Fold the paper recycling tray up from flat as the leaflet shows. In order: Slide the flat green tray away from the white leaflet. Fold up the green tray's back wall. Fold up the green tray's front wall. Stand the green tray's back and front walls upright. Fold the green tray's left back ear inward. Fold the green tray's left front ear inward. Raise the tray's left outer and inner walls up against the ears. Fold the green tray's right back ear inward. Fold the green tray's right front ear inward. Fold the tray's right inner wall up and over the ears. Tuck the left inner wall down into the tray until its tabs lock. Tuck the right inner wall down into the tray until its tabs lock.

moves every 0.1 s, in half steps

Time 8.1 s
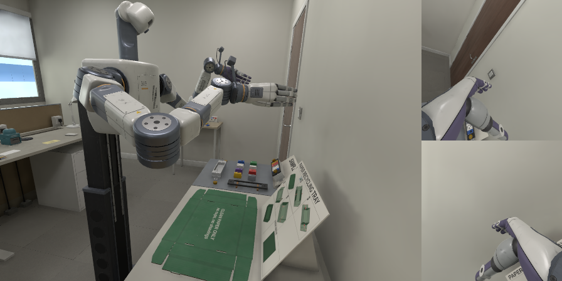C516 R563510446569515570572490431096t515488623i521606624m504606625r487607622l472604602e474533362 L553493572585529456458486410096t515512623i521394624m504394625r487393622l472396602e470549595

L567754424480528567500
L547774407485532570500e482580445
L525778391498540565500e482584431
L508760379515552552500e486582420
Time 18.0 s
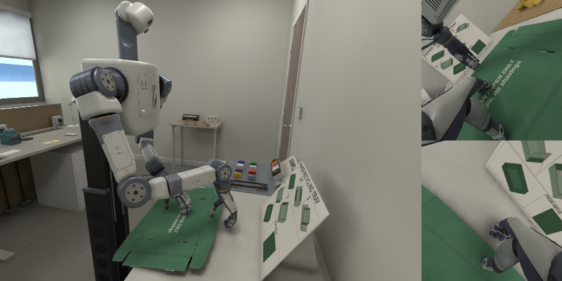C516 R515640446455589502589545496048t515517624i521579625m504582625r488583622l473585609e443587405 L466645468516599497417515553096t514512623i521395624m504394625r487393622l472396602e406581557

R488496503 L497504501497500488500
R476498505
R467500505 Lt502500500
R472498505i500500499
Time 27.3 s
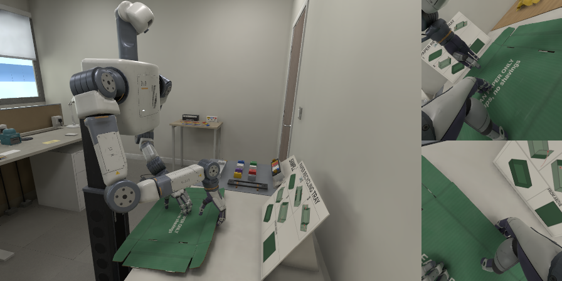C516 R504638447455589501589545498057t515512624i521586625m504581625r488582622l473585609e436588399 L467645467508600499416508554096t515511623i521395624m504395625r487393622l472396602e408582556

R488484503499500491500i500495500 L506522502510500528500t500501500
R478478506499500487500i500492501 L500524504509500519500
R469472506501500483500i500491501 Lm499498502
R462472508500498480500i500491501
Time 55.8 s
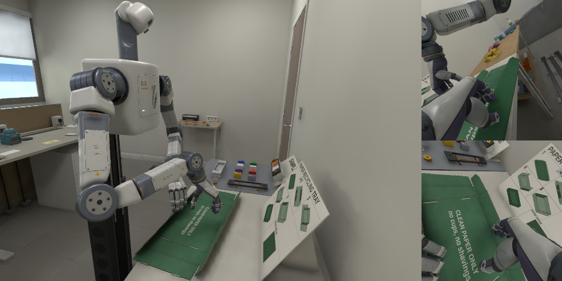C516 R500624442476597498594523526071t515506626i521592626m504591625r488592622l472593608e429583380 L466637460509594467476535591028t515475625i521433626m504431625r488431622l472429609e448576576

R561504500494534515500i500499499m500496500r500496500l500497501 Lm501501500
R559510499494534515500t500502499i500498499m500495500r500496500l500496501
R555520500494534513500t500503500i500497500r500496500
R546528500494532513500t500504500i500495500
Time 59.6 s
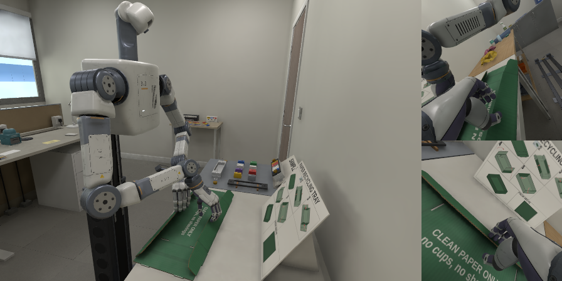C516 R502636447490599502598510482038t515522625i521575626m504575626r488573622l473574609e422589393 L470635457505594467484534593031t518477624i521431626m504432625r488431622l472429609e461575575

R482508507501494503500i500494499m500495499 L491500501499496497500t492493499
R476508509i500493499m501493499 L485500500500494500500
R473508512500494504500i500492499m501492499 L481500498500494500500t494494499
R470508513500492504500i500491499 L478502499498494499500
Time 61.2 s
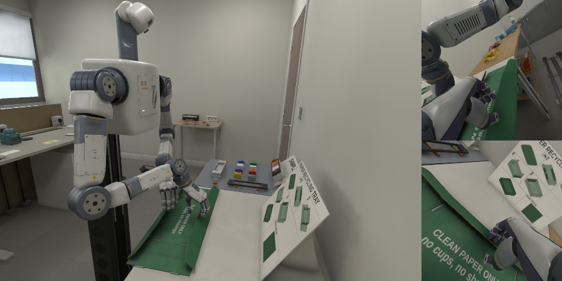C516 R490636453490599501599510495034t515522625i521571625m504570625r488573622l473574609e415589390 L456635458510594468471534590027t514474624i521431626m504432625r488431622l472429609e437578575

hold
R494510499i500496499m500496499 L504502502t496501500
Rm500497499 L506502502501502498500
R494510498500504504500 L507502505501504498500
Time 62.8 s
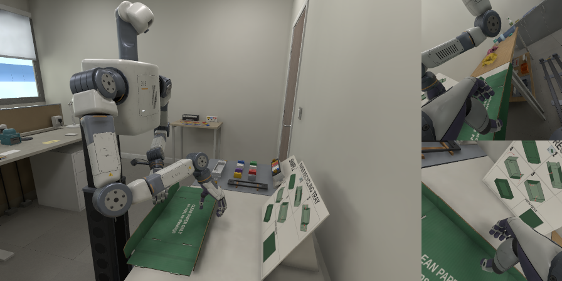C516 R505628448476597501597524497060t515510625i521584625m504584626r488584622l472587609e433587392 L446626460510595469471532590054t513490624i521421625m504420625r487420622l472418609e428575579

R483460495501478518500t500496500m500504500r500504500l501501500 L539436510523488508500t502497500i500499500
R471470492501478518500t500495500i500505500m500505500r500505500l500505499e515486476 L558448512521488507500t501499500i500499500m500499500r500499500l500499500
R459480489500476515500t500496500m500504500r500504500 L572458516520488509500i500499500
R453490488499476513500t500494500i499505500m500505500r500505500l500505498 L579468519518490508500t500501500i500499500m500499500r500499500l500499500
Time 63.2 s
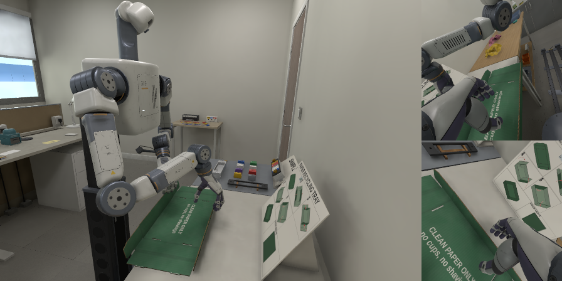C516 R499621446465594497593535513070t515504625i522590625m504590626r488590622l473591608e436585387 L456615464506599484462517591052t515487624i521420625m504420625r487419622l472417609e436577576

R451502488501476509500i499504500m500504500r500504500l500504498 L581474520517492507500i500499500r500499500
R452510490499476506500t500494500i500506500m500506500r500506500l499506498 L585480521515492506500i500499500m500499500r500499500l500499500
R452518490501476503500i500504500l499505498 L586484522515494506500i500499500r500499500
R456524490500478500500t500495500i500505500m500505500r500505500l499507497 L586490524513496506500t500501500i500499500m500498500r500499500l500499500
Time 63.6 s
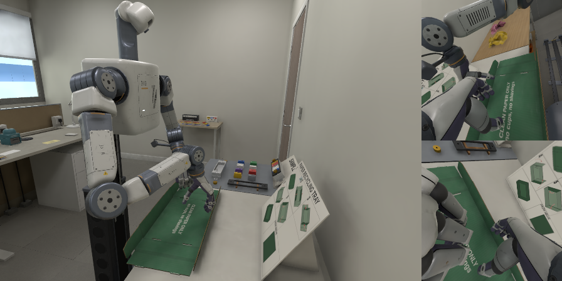C516 R489623444462592490588539528084t515498625i521596625m504596626r488597622l473595607e431583381 L473611468502600496457505590054t515488624i521419625m504419625r487418622l472416609e450578573

R460530492502478496500 L585492526509498504500i500499500r500499500
R466532494503478493500t500496500i500504500m500505500r500504500l500504498 L582496527506500502500t500501500i500499500r500499500l501499500
R470534494505478489500m500503500 L581500528504502502500i500499500r500499500
R475536493508478486500r500502500l500502499 L579504530500506500500t500501500i500499500r500499500l500499500
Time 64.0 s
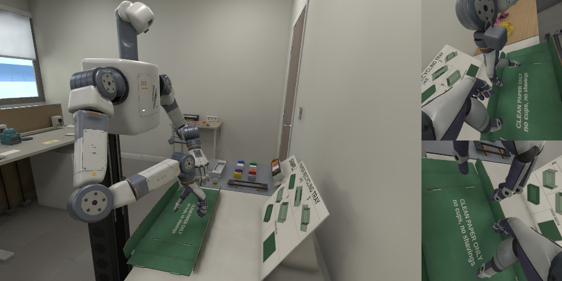C516 R482629442469594486584534543093t515493624i521601625m504601626r488601622l472600604e423582375 L490610474499600501457499590056t515489624i521418625m504417625r487417622l473415609e462573575

R479536493510476482500 L573508532498508499500i500499500
R483536495511476481500m500501500 L571510533496510498500t500502500i500499500m500499500r500499500l500499500
R486536496513478480500 L566514533493512497500i500499500
R488536497516478478500 L567518536489514495500i500499500m500499500r500499500
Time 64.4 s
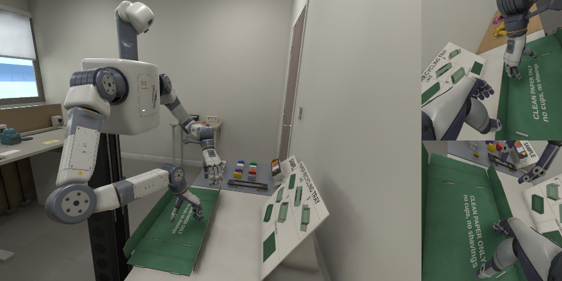C516 R479637441483598489579520559094t515492624i521601625m504602626r487602622l472602604e415578368 L505612481500600498463502593059t515490624i521417625m504417625r487416622l472413609e469565581

R491536496517478477500 L560524537486516496500
R493534497517480477500 L554528536486520496500
R494534498513486486500 L550532535483522495500
R499532497 L543532532483520495500
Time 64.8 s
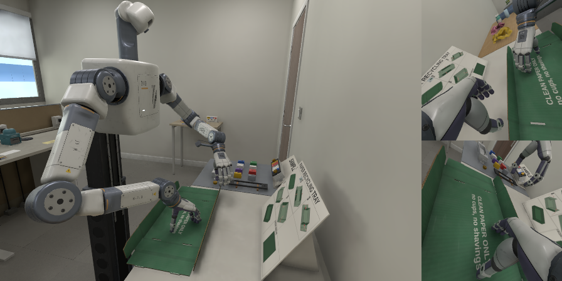C516 R478644441499600499571502570094t515492624i521601625m504602626r487602622l472602604e410574363 L517617488502599488477513596059t515490624i521416625m504416625r487416622l473413609e472557587

R502528501501500498500 L527522523488512497500
R498532499
R497530497 L503502499498502499500
Rm500505501
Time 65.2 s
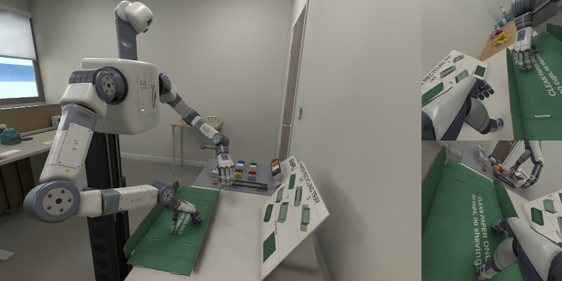C516 R478645442502600501571498570094t514490624i521601625m504598624r487602622l472602604e410574364 L520620490503598482482518597059t515490624i521416625m504416625r487416622l473413609e473556588

Rt502502501m500506502 L503502499
Rm500507502
Rt502503501m499508502
Rm499509502
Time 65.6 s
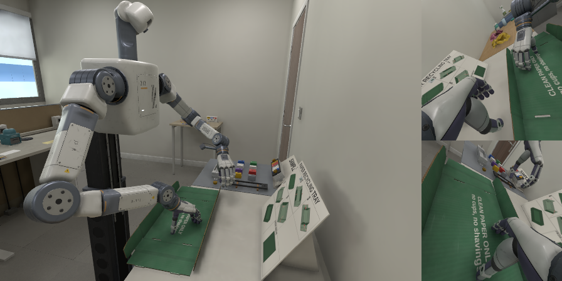C516 R479645442503600501571498570095t514490624i521601625m504598624r487602622l472602604e410574364 L520620490503598482483519597059t515490624i521416625m504416625r487416622l473413609e473556588

Rt502503501m499509502 L508514506496506500500
R496526494t502503501m499510502 L515534520485514500500
R498524495t502504501 L520550528478522501500
R497524497m499511502 L521556531474524500500
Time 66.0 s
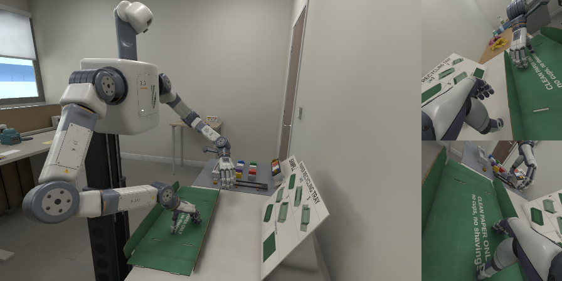C516 R478645441503600501571498571094t514492624i521601625m504599625r487602622l472602604e409574364 L522625493501596473491527596059t515490624i521416625m504416625r487416622l473413609e472558586

L520554524472526499500
Rt502503501m499512501 L516552518473526497500
L492532518477520497500
Rm499512500 L451506527
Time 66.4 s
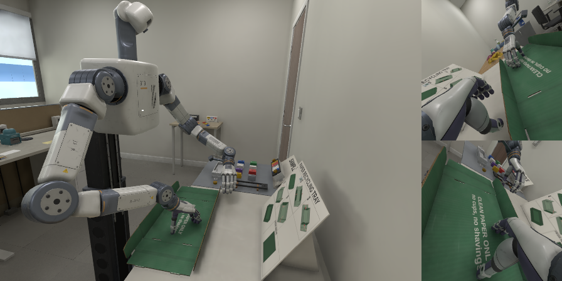C516 R478645441503600501571497571093t514492624i521601625m504600626r487602622l472602604e409574363 L524634497497590457506543590059t515490624i521416625m504416625r487416622l473413609e469568579

Rm498513499 L419486522e450472555
L407480499e452466556
Rm498514499 L413482469t501500500e465480535
Rt503501500 L429488441e480498511
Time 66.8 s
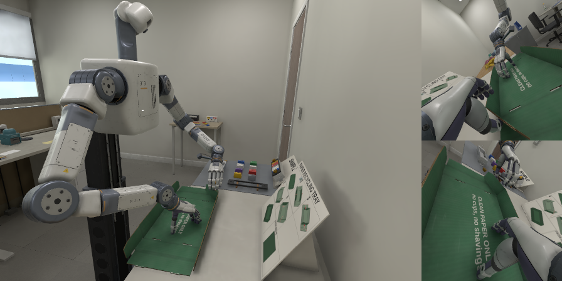C516 R478645441503600501571498571095t514492624i521601625m503603625r487602622l472602604e409574363 L505631497497589455508545589060t514491624i521416625m504416625r487416622l473413609e460563588

L452494419e499516487
Rt504502501m500507500 L478500404e518530464
Rm500506500 L510504402t502500500
Rm500503500 L539512410
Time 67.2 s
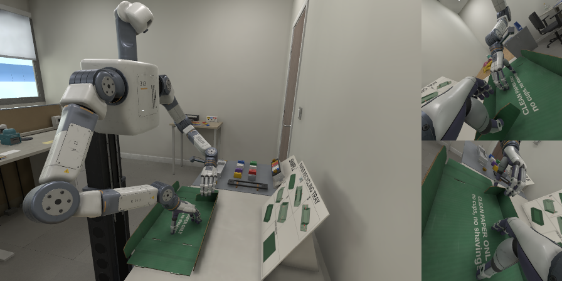C516 R478645441502600501571498571096t515492624i521601625m504607625r487602622l472602604e410574364 L499630479496589455508545589060t515491624i521416625m504416625r487416622l473413609e462568582

Rm500502500 L544512434
Rt501504501i500498501m500500501 L528508466t500499500
Rt500508502i500496501m500497501
Rt500511502i500495501m500496501 Lt499498501
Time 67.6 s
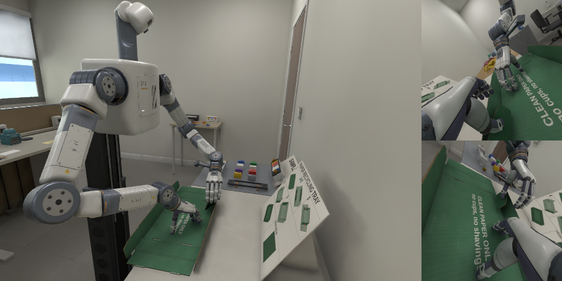C516 R478645441502600501571498571096t515492624i521600626m504607625r487602622l472602604e410574364 L505632470496589455508545589060t516491624i521416625m504416625r487416622l473413609e467572575

L498480506498496499500
L491442511497488501500
Rt501509503i500498501 L476416525497482501500t499499500
Rt501507502i500499501 L458414543498482499500t499500499e478428582
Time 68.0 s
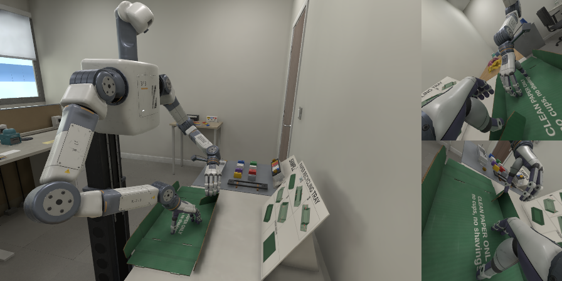C516 R478645441502600501571498570096t515492624i521599626m504607624r487602622l472602604e410575364 L502622473499589454502546589059t516490625i521416625m504416625r487416622l473413609e465567582

Rt501505501i499500500 L439432556498484499500e465418585
Rt500508502i500499500 L426452566497484501500
Rt501512503i500497501m500495502 L421472566497486501500t500501500
Rt501514503 L427488558497492501500
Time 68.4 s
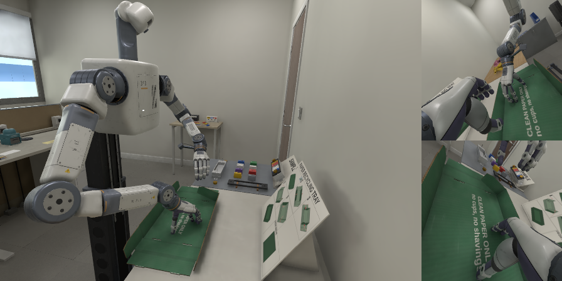C516 R479645442502600501571498570096t514491624i521598627m504606624r487602622l472602604e410574364 L488611485505588453492548588059t515490624i521416625m504416625r487416622l473413609e456550599

L431500553499494502500e439452537
Rt501514503i500496501 L437508549499496502500e430464526
Rt501515503m501494502 L437514549498496499500e418470519
Ri500495501 L435518546e406478510
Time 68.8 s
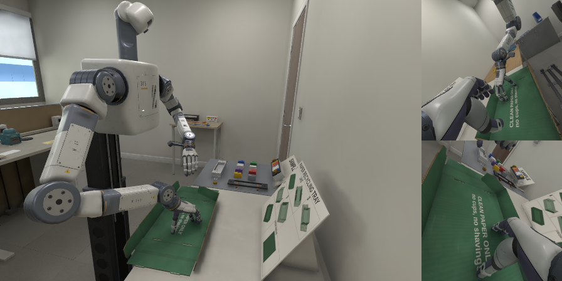C516 R478645441502600501571498570095t514493625i521598627m504607624r487602622l472602604e410574364 L474611496507587452488549587060t515491624i521416625m504416625r487416622l473413609e441542605

L429526548
L429536550499504502500
Rt501513503i500496501 L434544548497506501500
Rt501512502 L441550540497508501500e438502487
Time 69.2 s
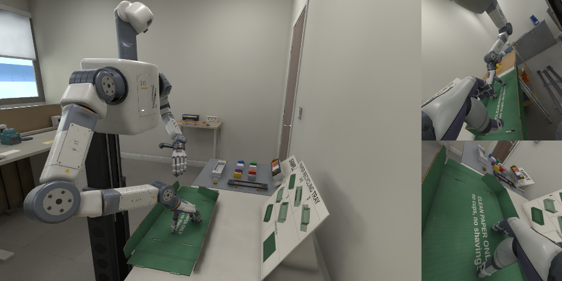C516 R478645441502600500571498570094t514494625i521598627m504607624r487602622l472602604e410574364 L461616505506587451489550586060t515491624i521416625m504416625r487416622l473413609e421539604

Rt501511502i500497500m500495501 L451556533499510502500e461512485
Rt501511502 L462562527499512502500e478524484
Rt501511503i500497501 L475570518497512501500e492540479
Rt501509503i500497501 L498562510498512499500
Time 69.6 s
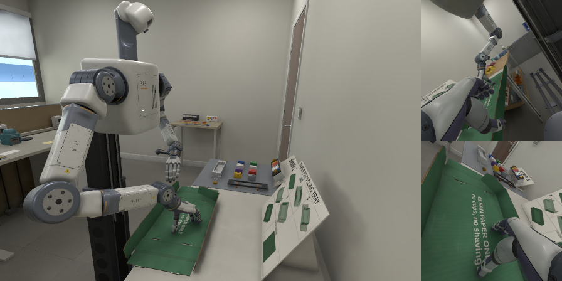C516 R478645441502600501571498570093t514494624i521598626m503607624r487602622l472602604e410574364 L451628511503586449495551586060t515491624i521416625m504416625r487416622l473413609e415544600

Rt501508503i500498501 L544528504
L581494494
Rt501512503i500497501 L591480470
Rm501495502 L578480444e563530495
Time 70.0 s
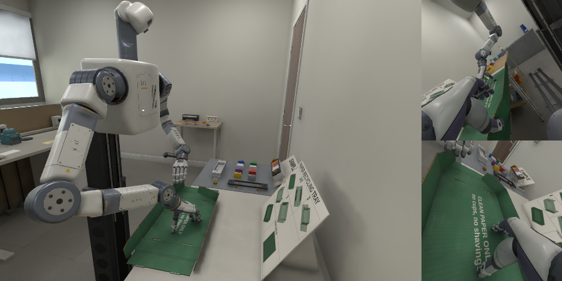C516 R478645442502600500571499570094t514493625i520598627m503606624r487602622l472602604e410574364 L460633511501586448499552586060t516491624i521416625m504416625r487416622l473413609e423550599

L558484420
L531490409
L499496402t499499500
L469502410t498499500
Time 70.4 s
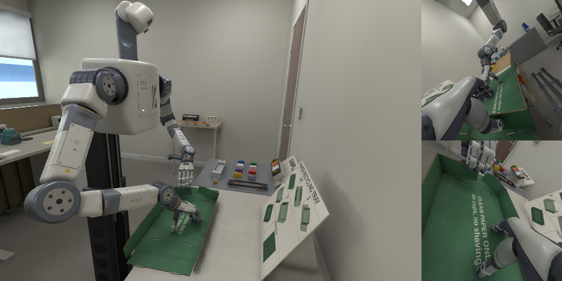C516 R478645441502600500571499570093t514494625i521598627m504607624r487602622l472602604e410574364 L470630495501586449499551586061t516492624i521416625m504416625r487416622l473413609e433559594

L439510424e495530476
L432512445e486520483
L458508471e487512490
Rt501513503 Lt501499500e493504497
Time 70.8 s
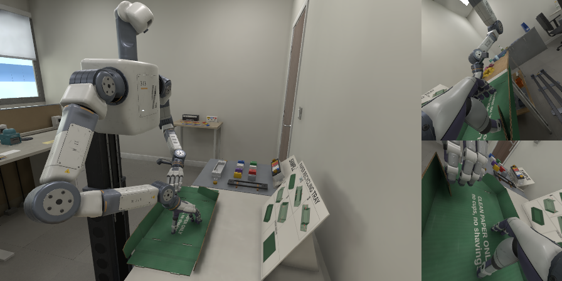C516 R478645441502600500571499570093t514494625i521598627m504607624r487602622l472602604e410575364 L458632480501586448499552586060t513491624i521416625m504416625r487416622l473413609e431564590

Ri500496501
Rm500494502 Lt502499500
hold
hold
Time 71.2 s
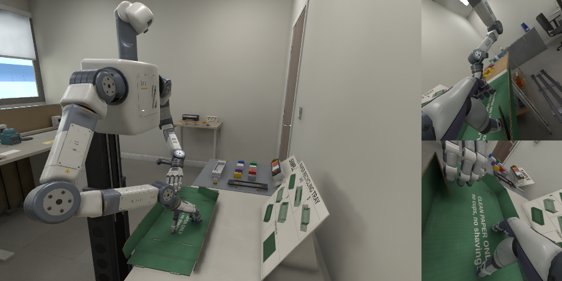C516 R478645441502600500571499570093t514494625i521597627m503607624r487602622l472602604e410575364 L458632480501586448499552586059t514490624i521416625m504416625r487416622l473413609e431564590

L502502501
hold
hold
L506460507t501500500
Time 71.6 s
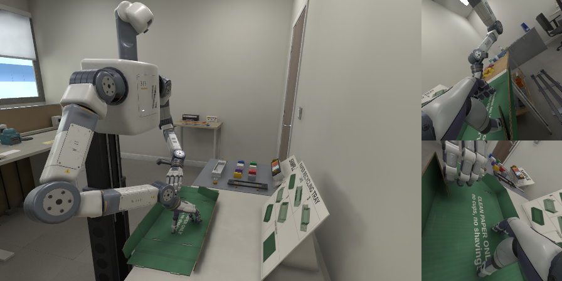C516 R478645441502600500571498570093t514494625i521597627m503607624r487602622l472602604e410575364 L458632481501586448499552586059t515490624i521416625m504416625r487416622l473413609e431564590

L511420516502502501500
L524406536
Rt501514503i500496501 L536422559
L541450583501500503500t500501500
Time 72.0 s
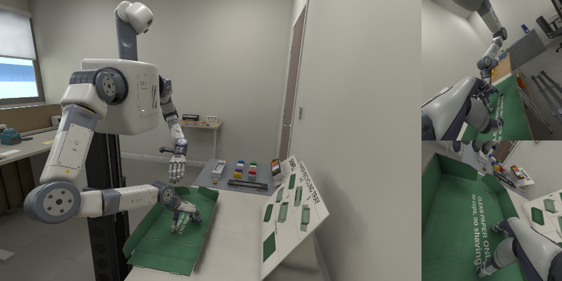C516 R478645441502600500571498570093t514494625i521597627m503607624r487602622l472602604e410574364 L462615488501586449500551586059t516490624i521416625m504416625r487416622l473413609e438550601

L541478598502502501500
L536508605e474444524
L527530603e470464513
L517548597500500500500
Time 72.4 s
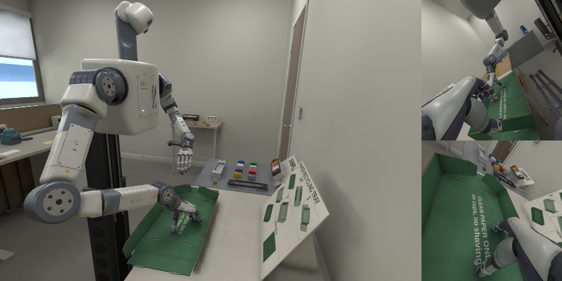C516 R478645441502600500571498570093t514494625i521597627m503607625r487602622l472602604e410575364 L468615508500587450501550587060t515491624i521416625m504416625r487416622l473413609e433538606

L510558587
L505566574502502501500
L501570564e486526487
L499572552
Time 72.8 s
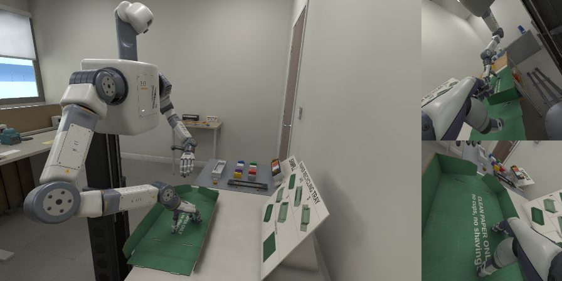C516 R478645441502600500571499570092t514495625i521597627m503607625r487602622l472602604e410575364 L469627524499587450502550587060t515491624i521416625m504416625r487416622l473413609e428541604

L499574539
L500576526504502500500
L501572513
L500554496
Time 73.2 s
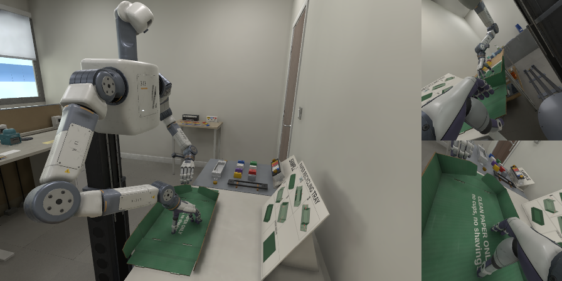C516 R478645441502600500571499570092t514495625i521597627m503607625r487602622l472602604e410574364 L468641530499587451502549587060t515491624i521416625m504416625r487416622l473413609e426552599

L499532478e504526485
L496512463
L495498456
L502466464
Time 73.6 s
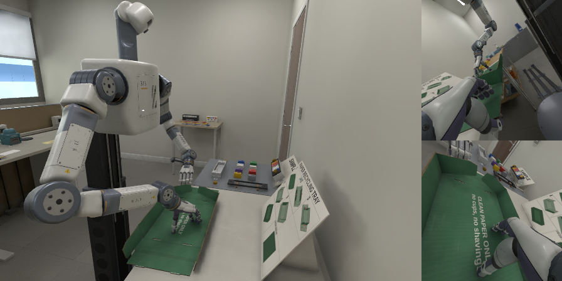C516 R478645441502600500571499570092t514495625i521597627m503607625r487602622l472602604e410575364 L467646525499587452502548587060t515491624i521416625m504416625r487416622l473413609e426556596

L514436478
L528424480t499497500e523454532
L540428472t499496500e535464526
L549436462t499496500e539478515
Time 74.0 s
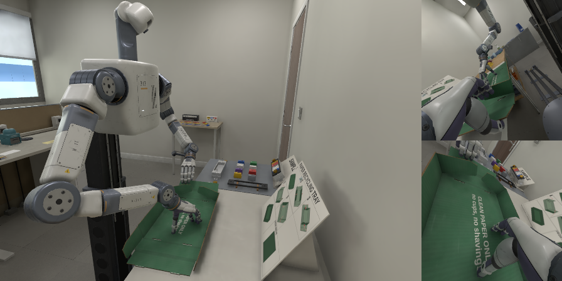C516 R478645442502600500571499570092t514495625i520597627m503607625r487602622l472602604e410575364 L471633519499588452502548588062t516493624i521416625m504416625r487416622l473413609e430548601

L554442456t499495500e543490507
L554450451e545500502
L554454445t499495500e545508497
L548460440e543514492
